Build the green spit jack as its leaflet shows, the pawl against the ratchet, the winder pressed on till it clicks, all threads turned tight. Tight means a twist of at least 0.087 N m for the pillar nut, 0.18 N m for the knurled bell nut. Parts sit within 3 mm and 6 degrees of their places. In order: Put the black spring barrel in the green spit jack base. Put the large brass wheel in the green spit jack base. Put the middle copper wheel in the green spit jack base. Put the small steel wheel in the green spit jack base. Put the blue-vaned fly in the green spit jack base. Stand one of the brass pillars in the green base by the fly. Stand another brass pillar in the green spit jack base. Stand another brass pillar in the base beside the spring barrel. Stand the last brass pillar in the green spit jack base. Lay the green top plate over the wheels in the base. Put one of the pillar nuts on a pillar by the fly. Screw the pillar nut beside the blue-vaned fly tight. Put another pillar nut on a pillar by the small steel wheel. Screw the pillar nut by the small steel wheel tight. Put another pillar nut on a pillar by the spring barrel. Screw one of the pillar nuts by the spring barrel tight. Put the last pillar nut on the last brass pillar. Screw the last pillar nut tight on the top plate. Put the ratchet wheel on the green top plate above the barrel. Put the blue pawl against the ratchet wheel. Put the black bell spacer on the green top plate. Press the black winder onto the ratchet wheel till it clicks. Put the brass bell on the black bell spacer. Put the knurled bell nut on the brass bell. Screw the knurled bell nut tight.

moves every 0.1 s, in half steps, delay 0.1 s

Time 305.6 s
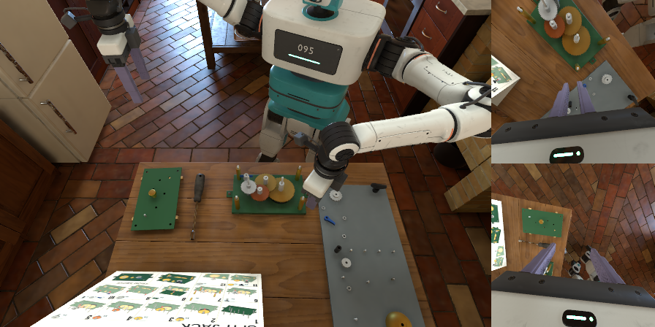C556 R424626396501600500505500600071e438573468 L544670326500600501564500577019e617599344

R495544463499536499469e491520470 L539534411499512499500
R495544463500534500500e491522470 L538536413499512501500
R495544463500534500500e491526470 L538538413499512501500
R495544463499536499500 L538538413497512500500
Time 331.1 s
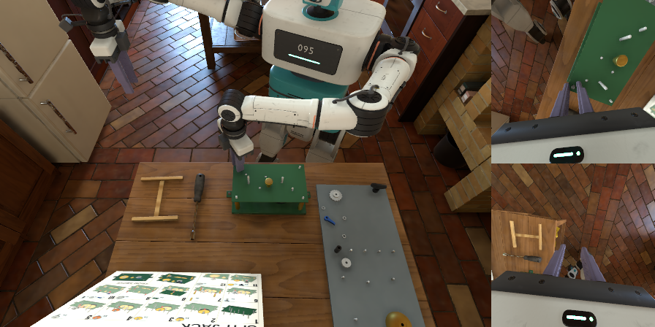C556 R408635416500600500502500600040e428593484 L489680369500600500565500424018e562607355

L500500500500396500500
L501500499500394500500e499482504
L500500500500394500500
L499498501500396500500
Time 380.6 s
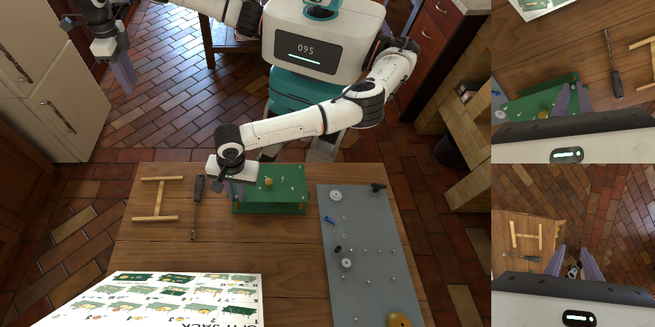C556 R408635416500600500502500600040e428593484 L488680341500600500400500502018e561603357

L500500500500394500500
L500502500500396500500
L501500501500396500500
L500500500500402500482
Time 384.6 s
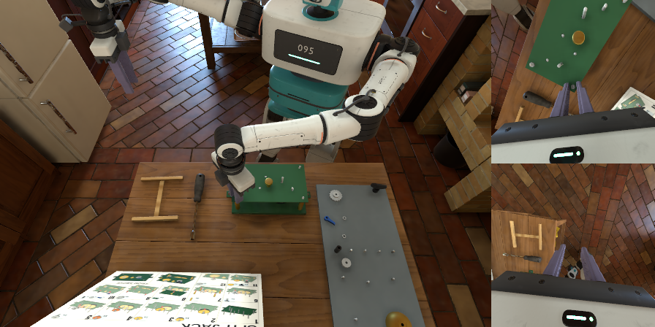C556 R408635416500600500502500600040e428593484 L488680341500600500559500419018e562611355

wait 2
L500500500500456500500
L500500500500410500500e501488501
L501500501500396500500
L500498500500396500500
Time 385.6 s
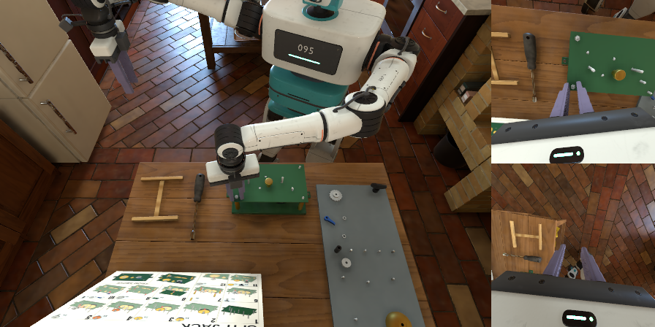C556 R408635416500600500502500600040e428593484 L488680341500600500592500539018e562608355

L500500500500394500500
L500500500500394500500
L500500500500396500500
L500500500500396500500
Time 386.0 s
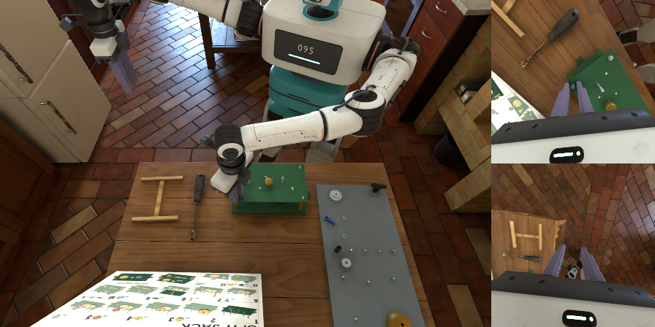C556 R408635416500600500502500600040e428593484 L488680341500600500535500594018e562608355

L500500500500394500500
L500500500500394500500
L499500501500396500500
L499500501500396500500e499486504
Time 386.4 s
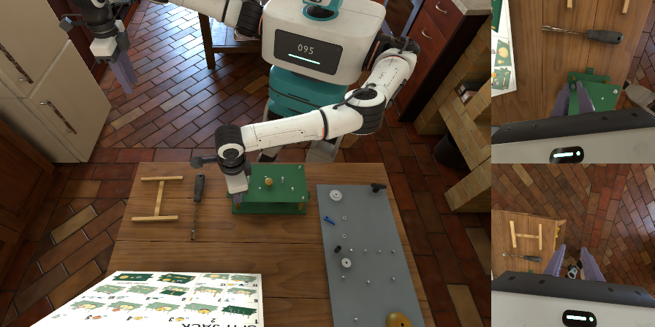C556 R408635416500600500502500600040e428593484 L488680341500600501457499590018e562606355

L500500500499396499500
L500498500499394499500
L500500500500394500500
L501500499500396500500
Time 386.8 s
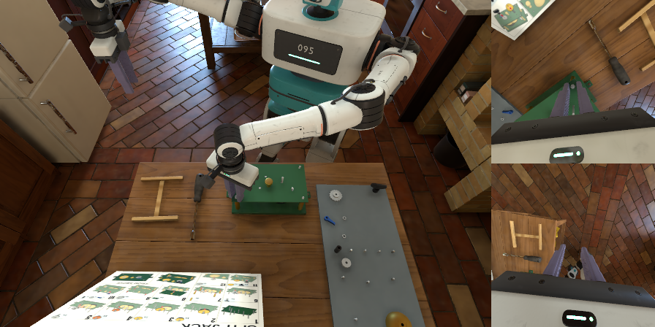C556 R408635416500600500502500600040e428593484 L488680341500600500405500531018e561604356

L501500499500396500500
L500500500500394500500
L500500500500394500500
L500500500500396500500
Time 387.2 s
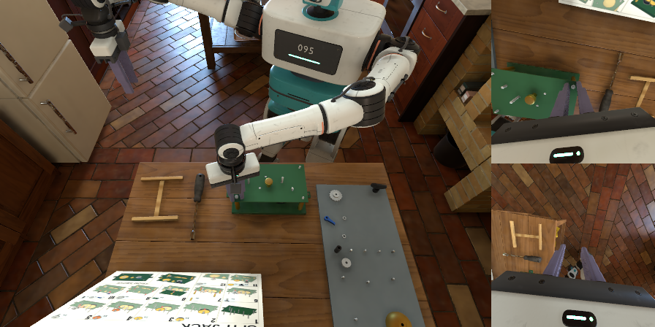C556 R408635416500600500502500600040e428593484 L488680341500600500412500453018e561602357

L500500500500396500500
L499500501500402500482
L500500500499440499500
L500500500500480500500
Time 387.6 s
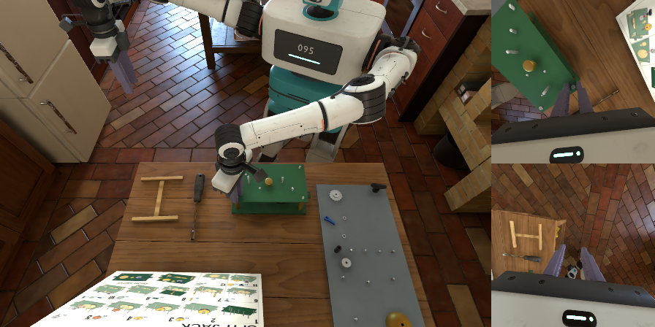C556 R408635416500600500502500600040e428593484 L488680341500600500459500409018e560601358

hold
L500500500500508500500
L500500500501544499500
L500500500500584500500
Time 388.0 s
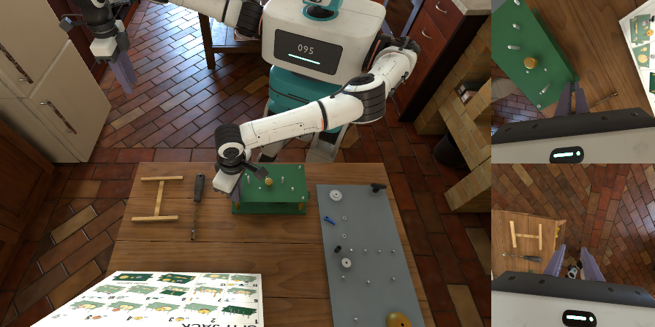C556 R408635416500600500502500600040e428593484 L488680341500600500447500415009e560601358

L500500500500602500500
L500500500500606500500
L500500500500604500500
L500500500500604500500
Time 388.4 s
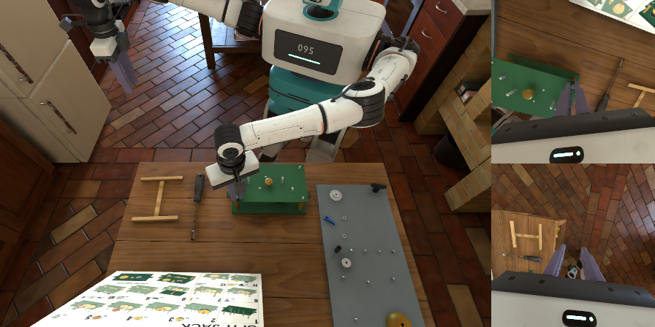C556 R408635416500600500502500600040e428593484 L488680341500600500402500478009e561603357

L500500500500606500500e501502499
L500500500500606500500
L500500500500604500500
L500500500500604500500
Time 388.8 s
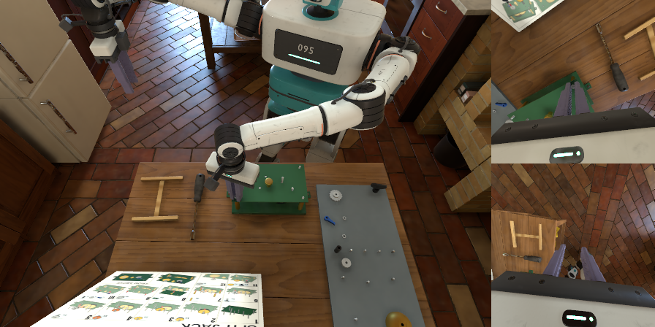C556 R408635416500600500502500600040e428593484 L488680341500600500417500555009e561605356

L500500500500604500500
L500500500500604500500
L500500500500606500500
L500500500500606500500
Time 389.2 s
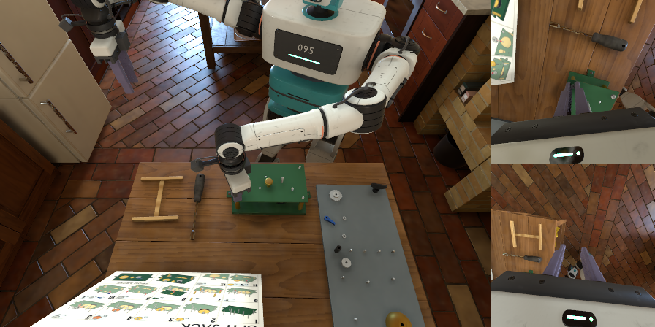C556 R408635416500600500502500600040e428593484 L488680341500600500482500598009e562606355

L500500500501604499500
L500500500501604499500
L500500500500606500500
L500500500500606500500
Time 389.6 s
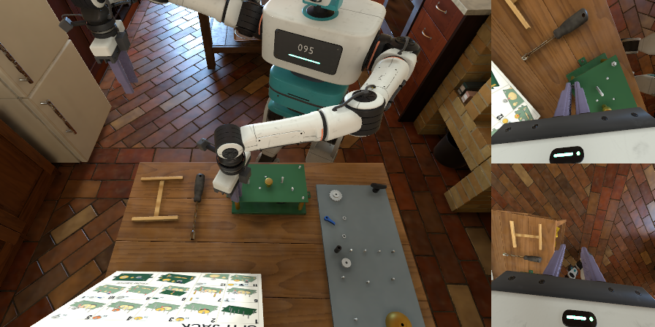C556 R408635416500600500502500600040e428593484 L488680341500600500558500581009e562608355

L500500500500604500500
L500500500500604500500
L500500500500604500500
L500500500500604500500
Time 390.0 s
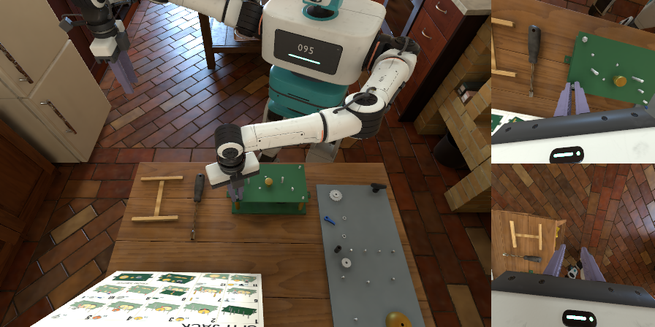C556 R408635416500600500502500600040e428593484 L488680341500600500599500515009e562610355

L500500500500606500500
L500500500500606500500
L500500500500604500500
L501500501501598499510
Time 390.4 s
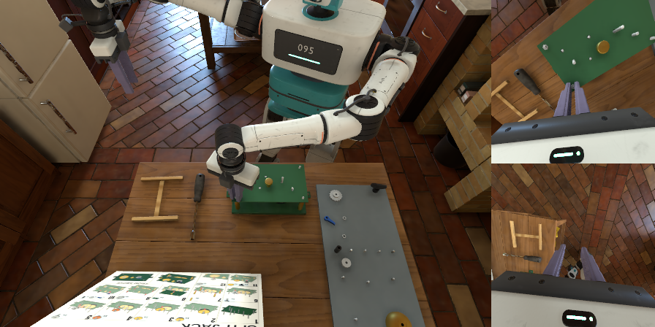C556 R408635416500600500502500600040e428593484 L488680341500600500579500439009e562611354

L501500501500560500509
L501500501500520500500
hold
hold
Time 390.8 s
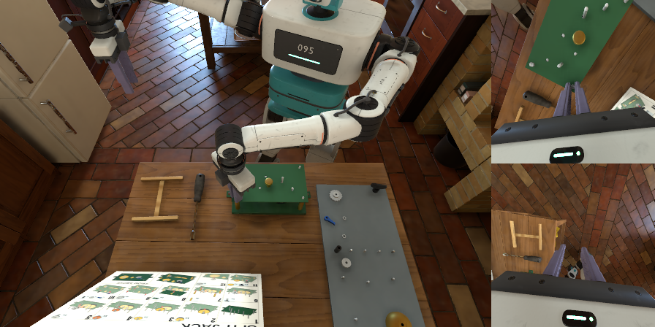C556 R408635416500600500502500600040e428593484 L488680341500600500560500420018e562611354

L500500500500500500500
hold
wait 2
L499500499500454500500e497492503
L499500499500410500500
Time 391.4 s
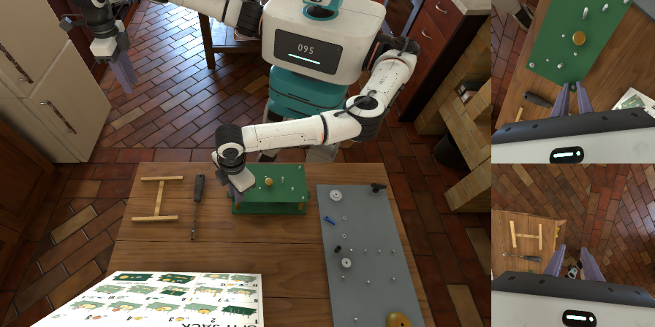C556 R408635416500600500502500600040e428593484 L488680341500600500570500429018e562610355

L500500500500396500500
L500498500500396500500
L500500500500396500500
L500500500500394500500
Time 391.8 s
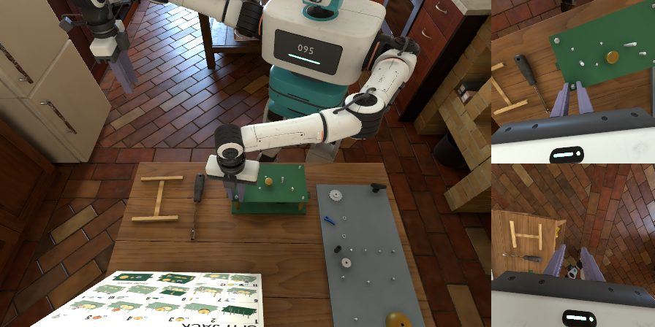C556 R408635416500600500502500600040e428593484 L488680341500600500600500490018e562610355

L500500500500394500500
L500500500500396500500
L499500501500396500500
L499500501500396500500
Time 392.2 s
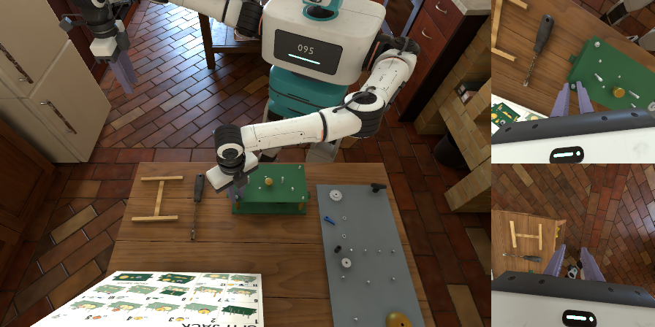C556 R408635416500600500502500600040e428593484 L488680341500600500569500573018e561609355

L500500500500394500500e500486503
L500500500500394500500
L500500500499396501500
L500500500500396500500
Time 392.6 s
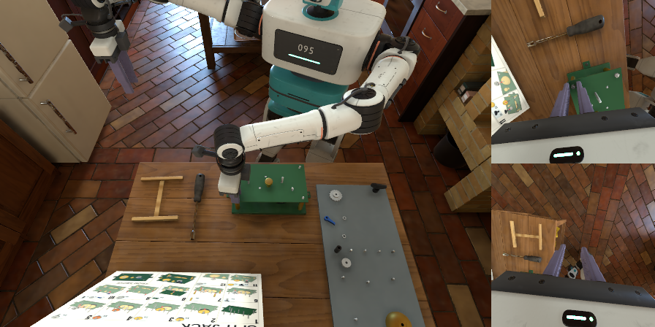C556 R408635416500600500502500600040e428593484 L488680341500600500495500600018e561606356

L501500499500394500500
L500500500500394500500
L500500500500396500500
L500500500500396500500
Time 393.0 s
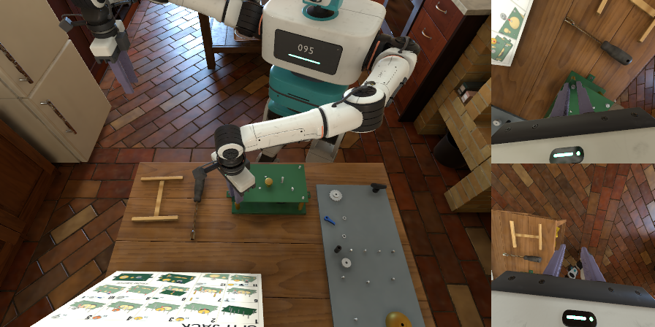C556 R408635416500600500502500600040e428593484 L488680341500600500425500566018e561605356

L500500500500396500500
L500500500500394500500
L500500500499394499500
L500500500500396500500
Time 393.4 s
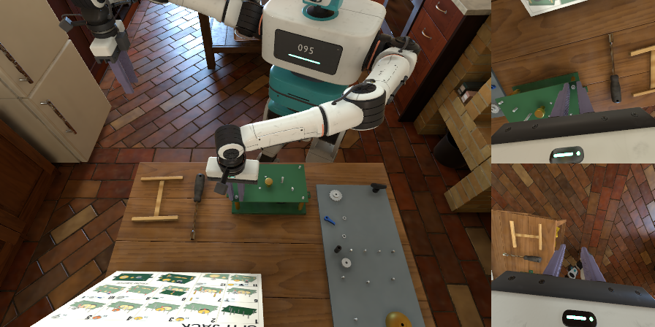C556 R408635416500600500502500600040e428593484 L488680341500600500400500491018e561604357

L500498500500396500500
L501498499500394500500
L500500500500394500500
L500502500500402500482e496486507
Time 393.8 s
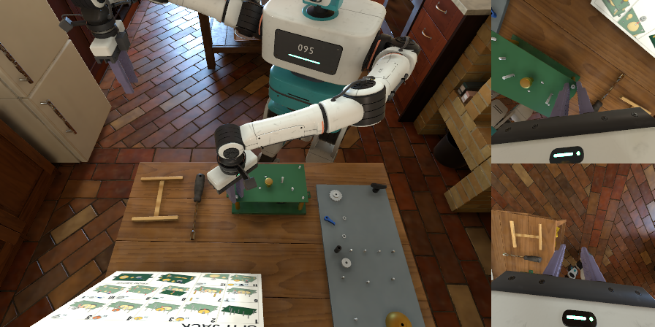C556 R408635416500600500502500600040e428593484 L488680341500600500430500429018e561602357

L499500501500440500500
hold
hold
L500500500500508500500
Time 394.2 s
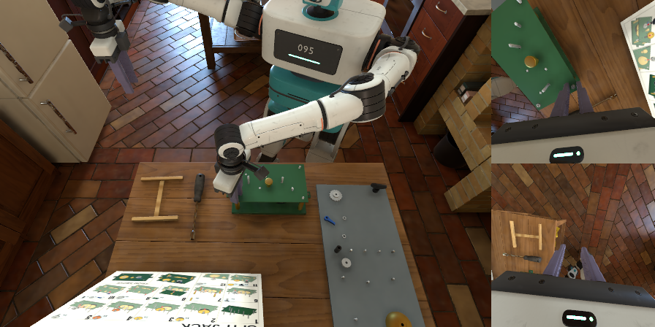C556 R408635416500600500502500600040e428593484 L488680341500600500460500408009e560600358

L500500500500544500500
L500500500500584500500
L500500500500602500500
L500500500500604500500
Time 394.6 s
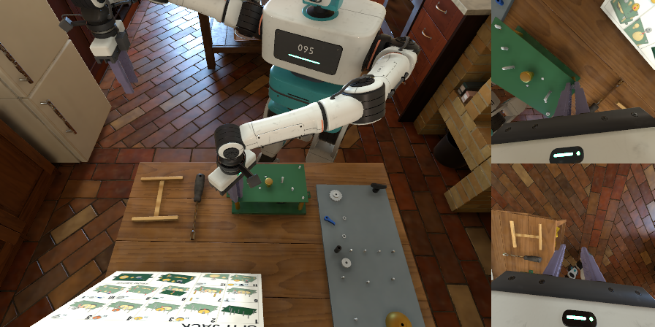C556 R408635416500600500502500600040e428593484 L488680341500600500419500441009e561602357

L500500500500604500500
L500500500500606500500
L500500500500606500500
L500500500500604500500
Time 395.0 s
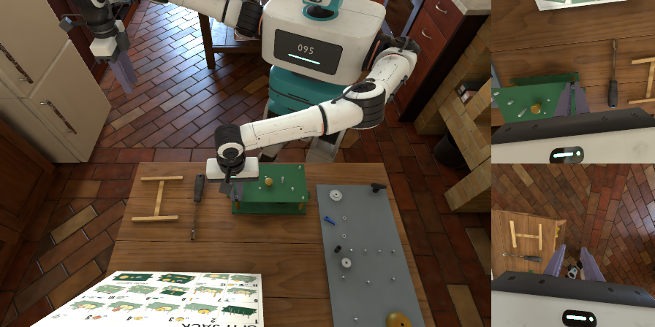C556 R408635416500600500502500600040e428593484 L488680341500600500402500518009e561604356

L500500500500604500500
L500500500500606500500
L500500500500606500500
L500500500500604500500
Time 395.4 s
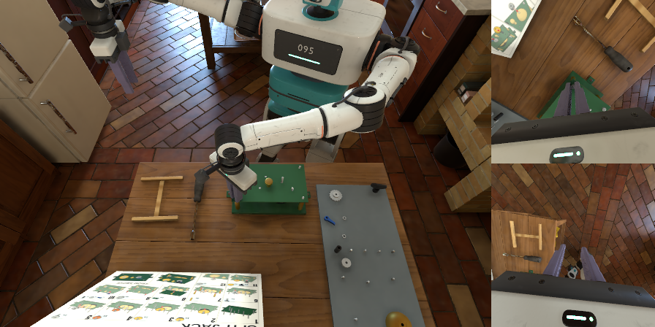C556 R408635416500600500502500600040e428593484 L488680341500600499445500583009e562606356

L500500500501604499500
L500500500501606499500
L500500500500606500500
L500500500500606500500
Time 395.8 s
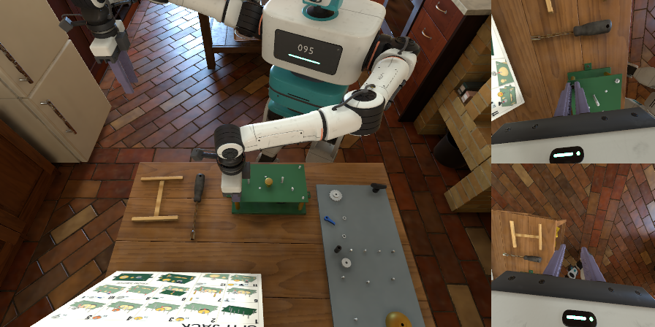C556 R408635416500600500502500600040e428593484 L488680341500600500522500598009e562608355

L500500500500604500500
L500500500500604500500
L500500500500606500500
L500502500500606500500e500498500
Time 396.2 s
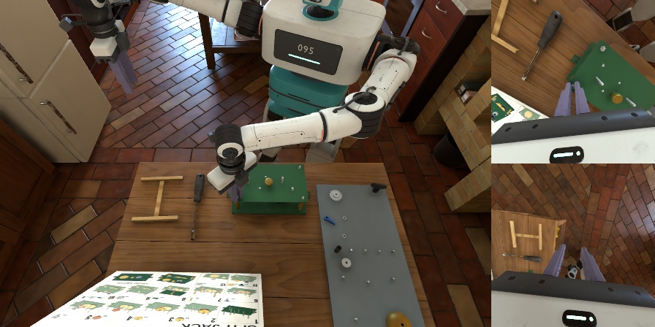C556 R408635416500600500502500600040e428593484 L488680341500600499586500552009e562609355

L500502500501604499500
L500502500501604499500
L500502500500606500500
L500502500500606500500
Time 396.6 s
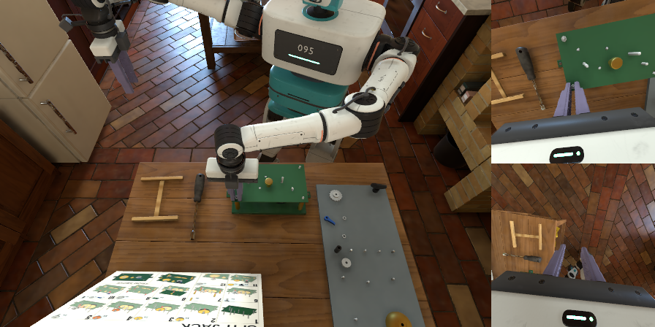C556 R408635416500600500502500600040e428593484 L488680341500600500597500474009e562610355

L500502500500604500500
L500502500500598500510
L500502500500562500509
hold
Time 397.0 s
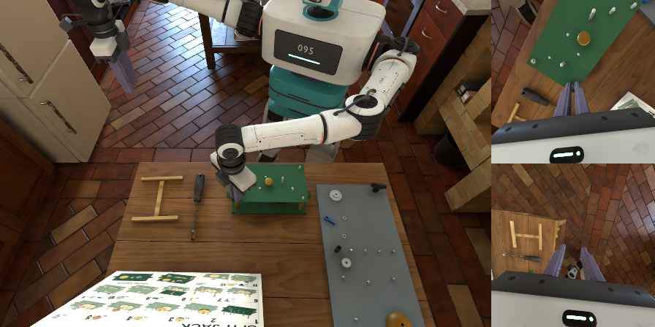C556 R408635416500600500502500600040e428593484 L488680341500600500560500420009e562611354

hold
L500500500500500500500
hold
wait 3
L499498499500454500500
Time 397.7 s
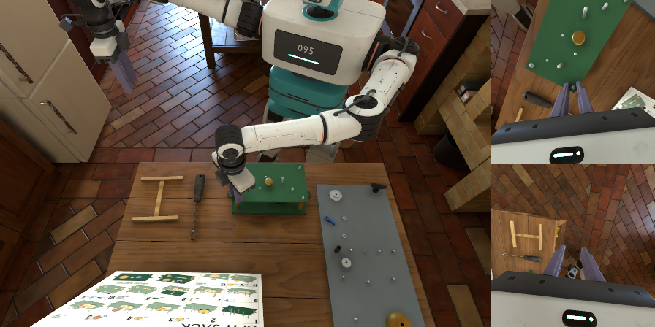C556 R408635416500600500502500600040e428593484 L488680341500600500559500419018e562611354

L499498499500410500500
L500498500500396500500
L500500500500396500500
L500500500500396500500
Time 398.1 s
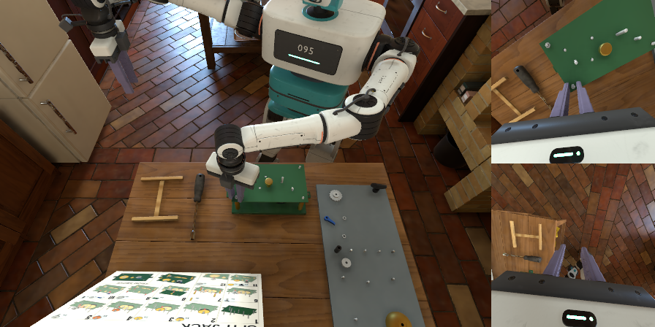C556 R408635416500600500502500600040e428593484 L488680341500600500598500480018e562610355

L500500500500394500500
L500500500500394500500
L500500500500396500500e500486503
L500500500500396500500
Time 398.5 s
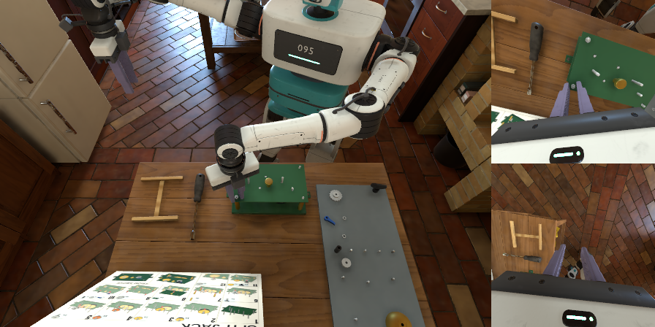C556 R408635416500600500502500600040e428593484 L488680341500600500582500557018e561608355

L500500500500396500500
L499500501500394500500
L500500500500394500500
L500500500499396501500
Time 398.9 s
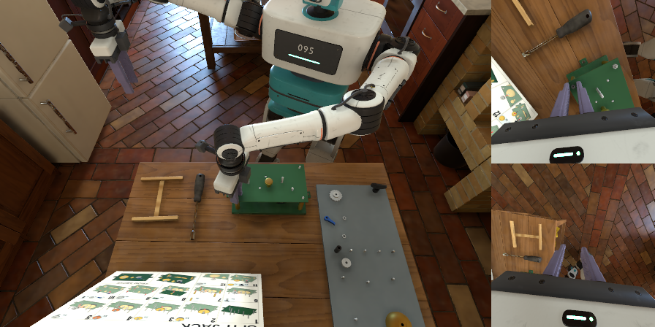C556 R408635416500600500502500600040e428593484 L488680341500600500516500599018e561607356

L500500500499396501500
L500500500500394500500
L500500500500394500500
L500500500500396500500
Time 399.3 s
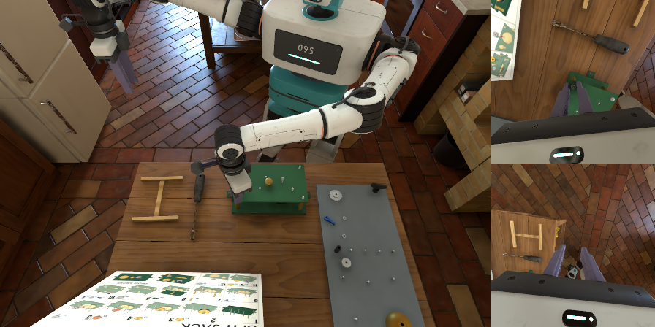C556 R408635416500600500502500600040e428593484 L488680341500600500440500580018e561606356

L500500500500396500500
L500500500500394500500
L500498500500394500500
L500500500500396500500
